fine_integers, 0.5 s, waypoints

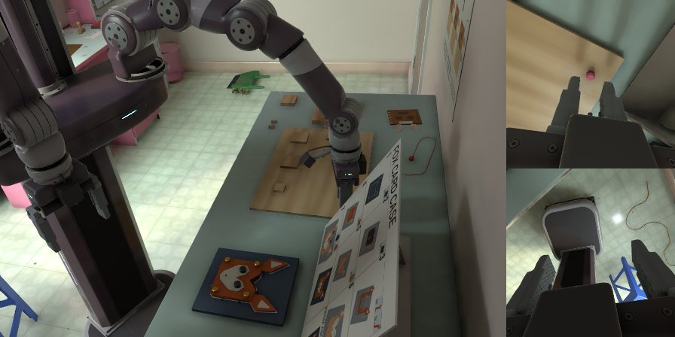R 288 -168 222, 0 0 -100, 0 -100 0, 94. L 541 340 49, 0 0 -100, 64 -77 0, 27. Base. Camera 962 -363 746, -58 57 -59, 75 65 -11
28754,-16818,22154,31402,-1,-26,9400,54054,34023,4881,29501,10680,-4,2668,0,0,0

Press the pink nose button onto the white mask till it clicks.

28742,-16844,22147,31395,2,-32,9400,54168,34273,4685,29517,10772,118,2668,-8,5,0
